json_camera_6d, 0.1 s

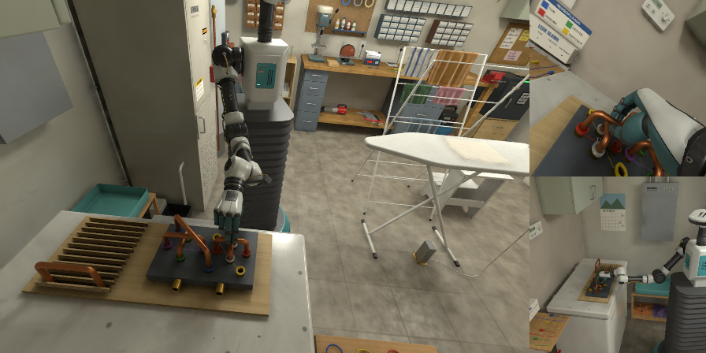R -95 179 711, -10 99 9, -1 9 -100, 10, tips 15 35 124, 24 60 125, 7 60 125, -10 42 56, -22 42 51. Base. Camera 695, 8 -79 -61
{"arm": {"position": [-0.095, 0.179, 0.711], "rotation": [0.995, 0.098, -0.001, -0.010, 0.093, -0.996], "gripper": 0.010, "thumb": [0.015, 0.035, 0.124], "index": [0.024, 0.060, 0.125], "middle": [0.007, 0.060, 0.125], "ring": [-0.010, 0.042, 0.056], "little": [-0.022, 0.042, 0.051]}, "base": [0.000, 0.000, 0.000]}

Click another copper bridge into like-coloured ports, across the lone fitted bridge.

{"arm": {"position": [-0.095, 0.179, 0.711], "rotation": [0.995, 0.097, -0.001, -0.010, 0.093, -0.996], "gripper": 0.011, "thumb": [0.015, 0.033, 0.124], "index": [0.024, 0.062, 0.125], "middle": [0.006, 0.062, 0.125], "ring": [-0.010, 0.042, 0.056], "little": [-0.022, 0.042, 0.051]}, "base": [0.000, 0.000, 0.000]}
